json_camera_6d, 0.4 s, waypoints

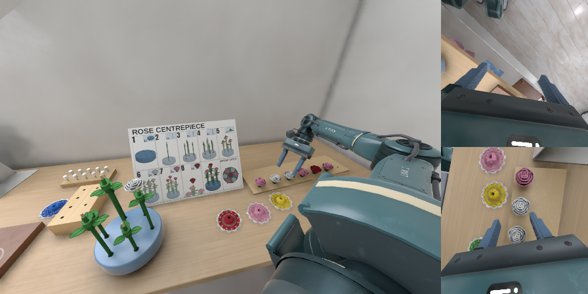R 284 91 631, -40 90 17, -58 -40 71, 62. L -453 294 66, 0 87 50, -73 34 -59, 110. Base. Head -43 30. Camera 477, 0 -87 -50
{"right": {"position": [0.284, 0.091, 0.631], "rotation": [-0.705, -0.182, -0.686, -0.585, -0.399, 0.706], "gripper": 0.062}, "left": {"position": [-0.453, 0.294, 0.066], "rotation": [0.680, 0.365, -0.637, -0.734, 0.338, -0.589], "gripper": 0.110}, "base": [0.000, 0.000, 0.000], "head": [-0.746, 0.519]}

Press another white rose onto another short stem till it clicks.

{"right": {"position": [0.321, 0.094, 0.653], "rotation": [-0.729, -0.190, -0.658, -0.548, -0.414, 0.727], "gripper": 0.062}, "left": {"position": [-0.453, 0.294, 0.066], "rotation": [0.680, 0.364, -0.637, -0.734, 0.338, -0.590], "gripper": 0.110}, "base": [0.000, 0.000, 0.000], "head": [-0.745, 0.520]}
